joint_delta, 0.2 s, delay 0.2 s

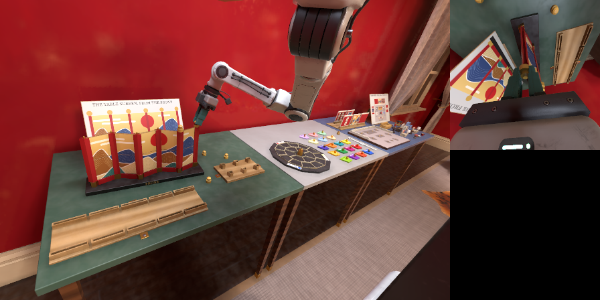R joints 63 50 -95 127 63 -90 -25, 744 79 239, 3 36 -93, -100 7 -1, 18. Torso joints 599. Base. Camera -22 456 570, 72 -51 -47, -52 -85 13

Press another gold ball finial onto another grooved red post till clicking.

R499502504501505498501482 B500500500
